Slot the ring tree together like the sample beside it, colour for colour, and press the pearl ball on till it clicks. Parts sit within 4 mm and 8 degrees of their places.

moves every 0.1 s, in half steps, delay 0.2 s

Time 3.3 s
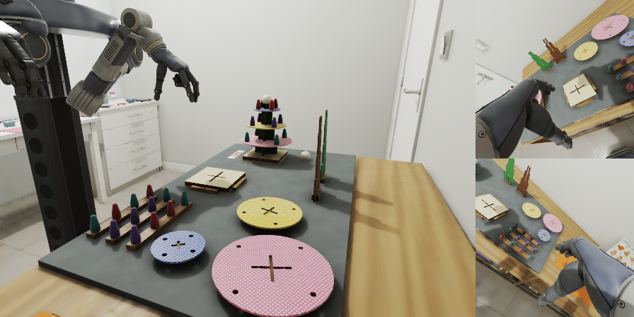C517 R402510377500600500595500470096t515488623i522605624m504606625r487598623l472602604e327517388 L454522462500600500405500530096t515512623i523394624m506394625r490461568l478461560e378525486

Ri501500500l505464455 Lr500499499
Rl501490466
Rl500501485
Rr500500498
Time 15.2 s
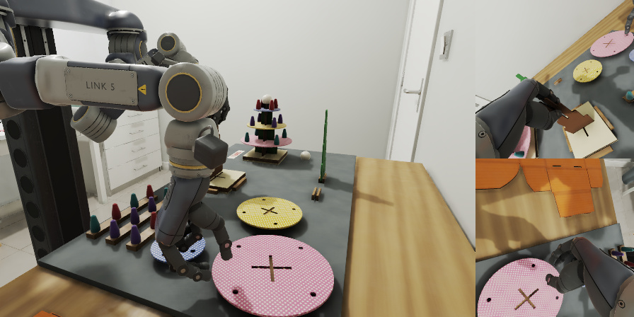C517 R491568336550585516419553475021t515528624i524565625m506565625r490540567l479539559e412505352 L484536442512599491411514543000t516459623i524447625m506448624r490458556l478458551e398538451

L498516502
L498516504e492504505
Le494502501
L500504502
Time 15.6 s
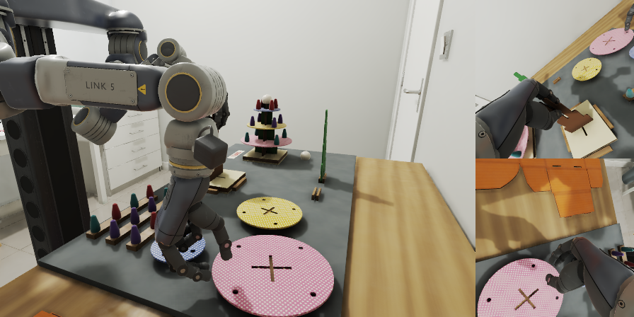C517 R491568336550585516419553475021t515528624i524565625m506565625r490540567l479539559e412505352 L484539442512599491411515544000t516459623i523447625m506448624r490457556l478458551e397540453

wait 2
Lt504467482i496519490m498516490
Lt501488495i499507497m499506497
Lt500501500i500499500m500499500
Lt500502500i499498500m500498500
Lt500502500i500497500m500497500
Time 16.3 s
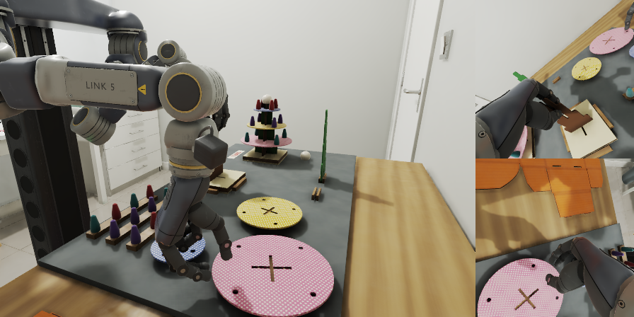C517 R491568336550585516419553475021t515528624i524565625m506565625r490540567l479539559e412505352 L484540442512599491411515544000t516460623i523447625m507448625r490457556l478458551e396540454

Lt500503500i500496500m500496500
Lt500510500i500490500m500490500r500502504l500501504
Lt500509501i500492500r500501503l500501503
Lr500502506l501502506
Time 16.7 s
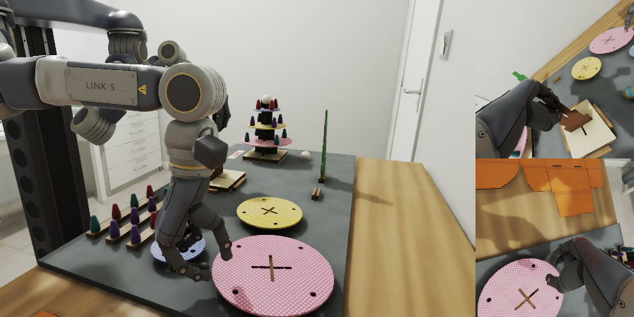C517 R491568336550585516419553475021t515528624i524565625m506565625r490540567l479539559e412505352 L484540442512599491411514544004t516463623i523443625m506444625r490457556l478458551e396540454

Lt499502501i501498500r500501504l501501503
L498494504l500500503
L498468504r500500502l500500502
L500440502r500500502
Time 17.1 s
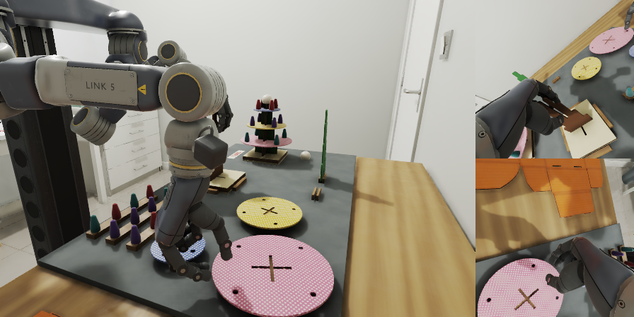C517 R491568336550585516419553475021t515528624i524565625m506565625r490540567l479539559e412505352 L484540442512599491411514544022t515472624i523435625m506435625r490460562l478461556e396541454

L502426502r500500502
L506424503r500500502l501500501
L526438504r500500502e548440456
L554454505
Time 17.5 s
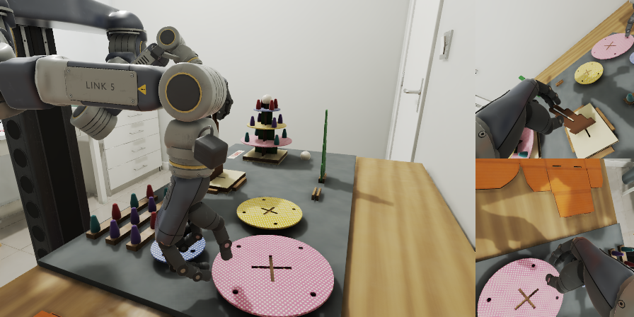C517 R491568336550585516419553475021t515528624i524565625m506565625r490540567l479539559e412505352 L484530442512599491411515543022t515472624i524435625m506435625r490460564l478461558e401534447

L582468505500498502500
L600478507
L608484507502498500500
L610486508e582460503
